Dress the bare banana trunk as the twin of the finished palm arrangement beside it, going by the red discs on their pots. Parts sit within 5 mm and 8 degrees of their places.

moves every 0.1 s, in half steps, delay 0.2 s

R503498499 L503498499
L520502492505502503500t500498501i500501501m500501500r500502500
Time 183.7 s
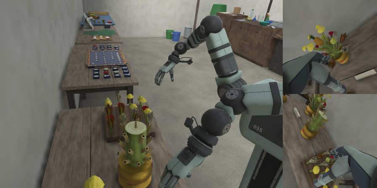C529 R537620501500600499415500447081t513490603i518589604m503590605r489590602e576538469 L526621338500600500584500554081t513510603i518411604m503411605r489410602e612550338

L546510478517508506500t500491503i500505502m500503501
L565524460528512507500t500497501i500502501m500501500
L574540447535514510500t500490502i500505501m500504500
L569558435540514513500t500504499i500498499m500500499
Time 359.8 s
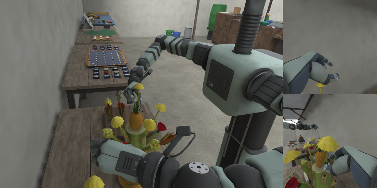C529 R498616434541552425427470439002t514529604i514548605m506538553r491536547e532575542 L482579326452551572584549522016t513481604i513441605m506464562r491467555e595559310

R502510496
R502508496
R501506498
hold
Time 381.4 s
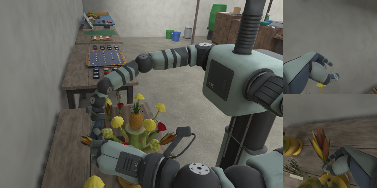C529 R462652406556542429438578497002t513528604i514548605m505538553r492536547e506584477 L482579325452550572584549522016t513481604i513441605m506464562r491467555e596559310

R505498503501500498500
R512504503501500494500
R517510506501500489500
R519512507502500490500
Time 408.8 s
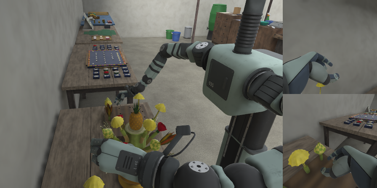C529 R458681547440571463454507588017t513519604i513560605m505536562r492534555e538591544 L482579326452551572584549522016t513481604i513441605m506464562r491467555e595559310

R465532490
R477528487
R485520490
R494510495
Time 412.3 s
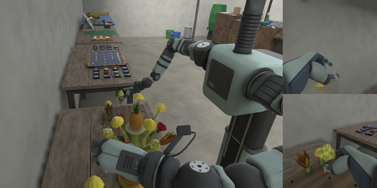C529 R473665526453563438422503562001t513530604i514550605m505538553r492535548e554581554 L482579326452551572584549522016t513481604i513441605m506464562r491467555e595559310

R533460394484460515500
R531460397486464515500
R532460396486466515500
R532458396486466515500
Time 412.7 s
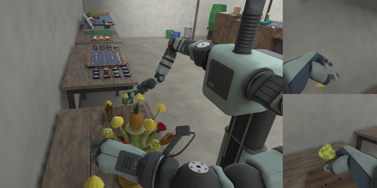C529 R481657502469551420406499535001t513530604i513550605m505538553r492536547e553581554 L482579326452551572584549522016t513481604i513441605m506464562r491467555e595559310

R531456397488468516500e483512490
R534454396487468518500
R539456399488470516500
R539454404490472517500
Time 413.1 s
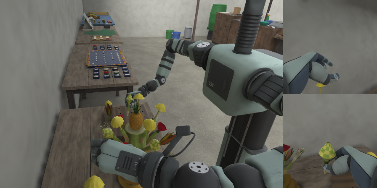C529 R488647479485540410401489512001t513530604i513550605m505538553r492536547e549583552 L482579326452551572584549522016t513481604i513441605m506464562r491467555e595559310

R541456409490474517500
R541460418490476517500
R538466429493480514500
R536470439494484513500
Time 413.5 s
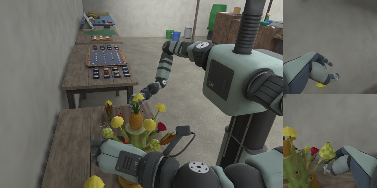C529 R496637458499532405403476493001t513530604i513550605m505538553r492536547e543586548 L482579326452551572584549522016t513481604i513441605m506464562r491467555e595559310

R531476448495486511500
R527488457496488509500
R520494467497490507500
R510498483496494503500
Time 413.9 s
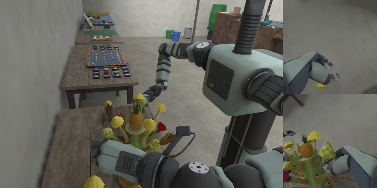C529 R504632445508528404407467483001t513530604i513550605m505538553r492536547e537588544 L482579326452551572584549522016t513481604i513441605m506464562r491467555e595559310

hold
R502500501
hold
R502500501499500502500
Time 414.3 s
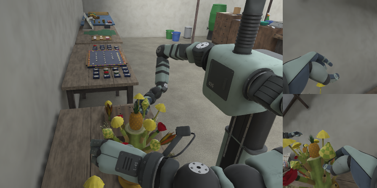C529 R506632442511527404409465480001t513530604i513550605m505538553r492536547e536590543 L482579326452551572584549522016t513481604i513441605m506464562r491467555e595559310

R498506495
R496514489498502504500i502491497e489520486
R497516488
R500514491
R499510493
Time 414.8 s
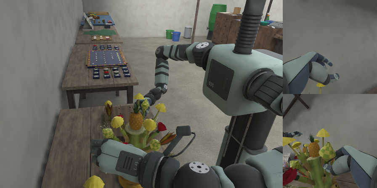C529 R505634440509526404409463481001t513530604i513550605m505538553r492536547e534593540 L482579326452550572584549522016t513481604i513441605m506464562r491467555e595559310

R501508494
R501508494
R500508496
hold
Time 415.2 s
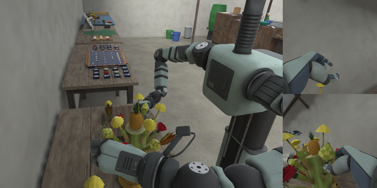C529 R504636438509526404409463481001t513530604i514549605m505538553r492536547e532595538 L482579326452551572584549522016t513481604i513441605m506464562r491467555e595559310

hold
hold
R499508493
R498518486
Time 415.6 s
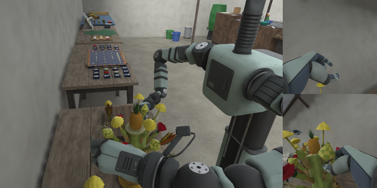C529 R504637438509526404409463481001t513530604i514549605m505538553r492536547e532595538 L482579326452551572584549522016t513481604i513441605m506464562r491467555e595559310

R497522483
R496522485t501506499i500494498
R498514490t500502499i500498499
R500506496t500499500i500501500
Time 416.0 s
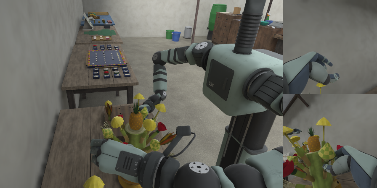C529 R503641435509526404409463481001t513530604i514549605m505538553r492536547e529599533 L482579326452551572584549522016t513481604i513441605m506464562r491467555e595559310

hold
R502500501t500499500i500501500
Rt500499500i500501500
Rt500497500i500503500
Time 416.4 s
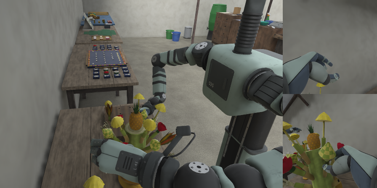C529 R503642434509526404409463481003t513529604i514551605m505538553r492536547e529600533 L482579326452551572584549522016t513481604i513441605m506464562r491467555e595559310

Rt500492500i500507500m500499502r500499502
Ri499507500m500500505r500499504
Rt500494500i499506500m500500505r500499504
Rm500500505r500499505
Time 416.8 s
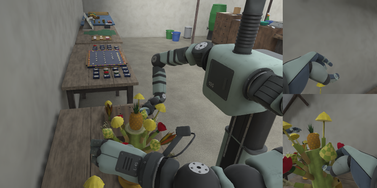C529 R503642434509526404409463481010t513524604i514555605m505537554r492535548e529600533 L482579326452550572584549522016t513481604i513441605m506464562r491467555e595559310

R502498505m500500505r500499504
R499494521r500499504
R497490543m500500502
R495486562498502499500m500500501
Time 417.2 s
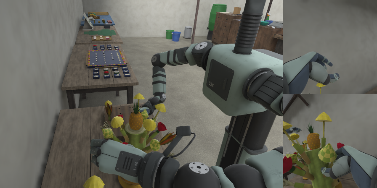C529 R503642434509526404409463481016t513520604i513560605m505537560r492534554e530599534 L482579326452550572584549522016t513481604i513441605m506464562r491467555e595559310

R492490578499508497500m500500501
R485508592501518494500
R480526603502528490500
R476542606504532487500
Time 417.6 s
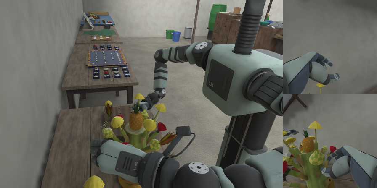C529 R500640449505526404408464486016t513520604i513560605m505537562r492534555e537593542 L482579326452550572584549522016t513481604i513441605m506464562r491467555e595559310

R475552608506536487500
R473556607509538486500
R473558607510538485500e520508509
R472558604510538485500e516506508
